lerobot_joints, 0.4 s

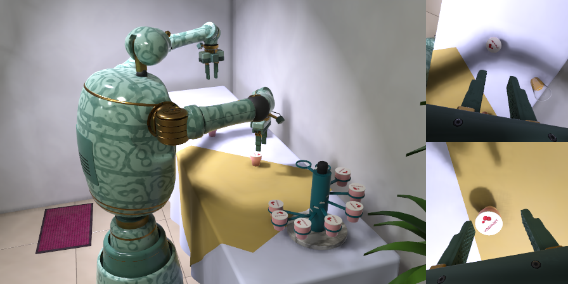R joints 100 6 -105 61 -109 92 -99, 583 -32 112, -1 0 -100, -81 -59 1, 66. L joints 117 45 -97 62 142 -125 146, 596 383 306, 0 -1 -100, 100 -9 0, 30. Torso joints 274. Base. Camera -452 -1387 928, 46 78 -43, 86 -52 -2
{"right_j1.pos": 100.1, "right_j2.pos": 5.5, "right_j3.pos": -105.3, "right_j4.pos": 60.7, "right_j5.pos": -109.5, "right_j6.pos": 91.8, "right_j7.pos": -98.9, "right_grip.pos": 60, "left_j1.pos": 117.1, "left_j2.pos": 44.7, "left_j3.pos": -96.7, "left_j4.pos": 62.0, "left_j5.pos": 142.2, "left_j6.pos": -124.5, "left_j7.pos": 145.9, "left_grip.pos": 27, "t1.pos": 273.5, "forward.pos": 0.0, "left.pos": 0.0, "turn_left.pos": 0.0}

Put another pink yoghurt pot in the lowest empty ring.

{"right_j1.pos": 97.8, "right_j2.pos": -1.6, "right_j3.pos": -105.5, "right_j4.pos": 52.5, "right_j5.pos": -109.1, "right_j6.pos": 90.9, "right_j7.pos": -101.4, "right_grip.pos": 60, "left_j1.pos": 117.1, "left_j2.pos": 44.7, "left_j3.pos": -96.7, "left_j4.pos": 62.0, "left_j5.pos": 142.2, "left_j6.pos": -124.5, "left_j7.pos": 145.9, "left_grip.pos": 27, "t1.pos": 273.6, "forward.pos": 0.0, "left.pos": 0.0, "turn_left.pos": 0.0}
